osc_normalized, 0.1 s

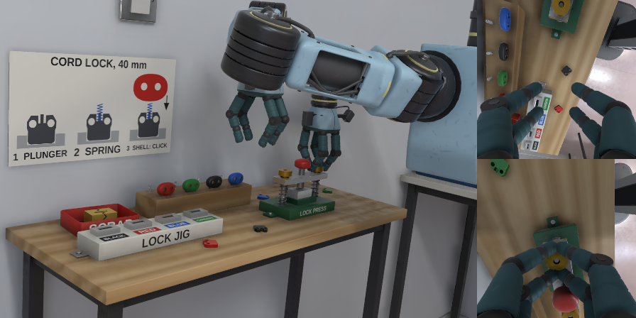R 377 32 99, 0 -1 -100, -98 20 0, 0, tips 19 -6 130, 19 6 130, -19 5 130, -19 -2 129. L 352 273 182, 0 0 -100, -97 -24 0, 35, tips 19 26 131, 19 -26 131, -19 -25 132, -19 26 132. Base. Camera -417 1114 360, 68 -71 -19, -71 -70 9

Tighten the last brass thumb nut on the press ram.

[-0.001, 0.000, -0.004, 0.000, 0.000, 0.000, 1.00, -0.004, -0.025, 0.005, 0.000, 0.028, 0.010, 0.000, 0.029, 0.006, 0.000, -0.027, 0.008, 0.000, 0.000, 0.000, 0.000, 0.000, 0.000, 0.36, 0.000, 0.000, 0.000, 0.000, 0.000, 0.000, 0.000, 0.000, 0.000, 0.000, 0.000, 0.000, 0.000, 0.000, 0.000]
